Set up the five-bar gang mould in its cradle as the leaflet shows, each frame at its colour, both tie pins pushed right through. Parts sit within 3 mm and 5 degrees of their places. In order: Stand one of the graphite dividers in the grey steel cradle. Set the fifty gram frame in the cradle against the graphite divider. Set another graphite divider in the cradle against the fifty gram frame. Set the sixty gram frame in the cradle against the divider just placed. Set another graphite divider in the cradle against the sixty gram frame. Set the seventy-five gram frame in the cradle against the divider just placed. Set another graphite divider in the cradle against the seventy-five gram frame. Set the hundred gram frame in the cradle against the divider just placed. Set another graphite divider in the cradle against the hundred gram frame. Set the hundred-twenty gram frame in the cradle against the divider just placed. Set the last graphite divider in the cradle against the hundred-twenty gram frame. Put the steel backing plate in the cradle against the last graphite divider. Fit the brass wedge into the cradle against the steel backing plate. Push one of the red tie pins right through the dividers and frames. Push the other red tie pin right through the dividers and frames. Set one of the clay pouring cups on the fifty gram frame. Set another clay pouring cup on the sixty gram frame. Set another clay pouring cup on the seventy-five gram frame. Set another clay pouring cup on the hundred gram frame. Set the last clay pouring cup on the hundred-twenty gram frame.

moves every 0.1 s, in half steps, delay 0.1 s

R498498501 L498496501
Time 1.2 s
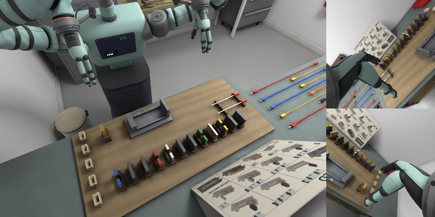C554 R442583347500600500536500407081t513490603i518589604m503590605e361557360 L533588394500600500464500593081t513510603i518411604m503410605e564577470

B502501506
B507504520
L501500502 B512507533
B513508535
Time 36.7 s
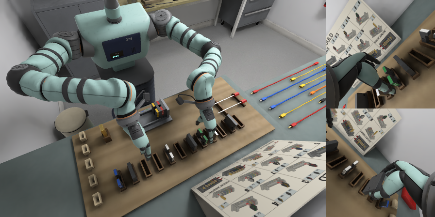C554 R483623304499600502545502411035t513508604i513573605m505538553e398581337 L538638323500600500454500589053t513505604i513416605m505464562e553610413

R508492603506500504500
R508496603506500504500
R509496605505500502500
R509498605505500502500
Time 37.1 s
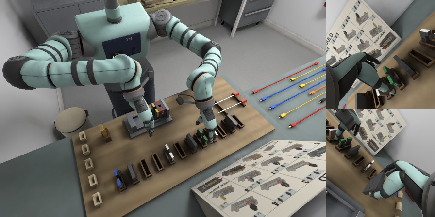C554 R484622326497600505545506411035t513508604i513573605m505538553e399576339 L538638323500600500454500589053t513505604i513416605m505464562e553610413

R506498599506500504500
R506498590506500504500
R506498571506500504500
R503496547505500502500e521504501
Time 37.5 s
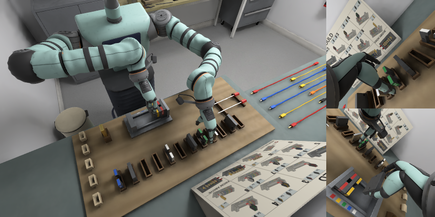C554 R486622346496600509545510411035t513508604i513573605m505538553e404572341 L538638323500600500454500589053t513505604i513416605m505464562e553610413

R501496524
hold
hold
hold
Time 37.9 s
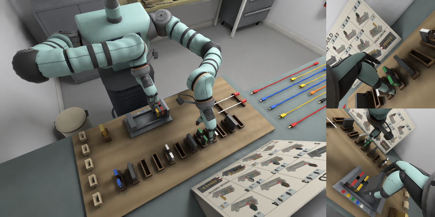C554 R486622350495599511545512411035t513508604i513573605m505538553e407572342 L538638323500600500454500589053t513505604i513416605m505464562e553610413

R499524503499498503500
R500552504498498505500
R502562504
R502560504
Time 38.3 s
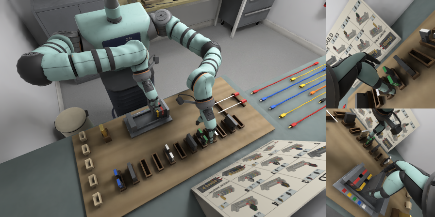C554 R487627351493599510545512412035t513508604i513573605m505538553e408574341 L538638323500600500454500589053t513505604i513416605m505464562e553610413

R503540505
R503518505
R503506501
R504502498
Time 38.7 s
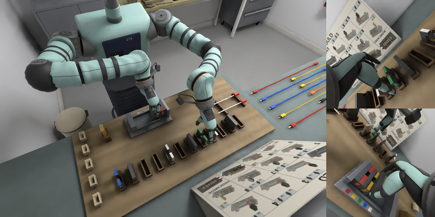C554 R488637351492599510545512412035t513508604i513573605m505538553e411579340 L538638323500600500454500589053t513505604i513416605m505464562e553610413

R504502503496500497500
R502504508491500495500
R498508510488500493500t503517498
R496512511486500494500
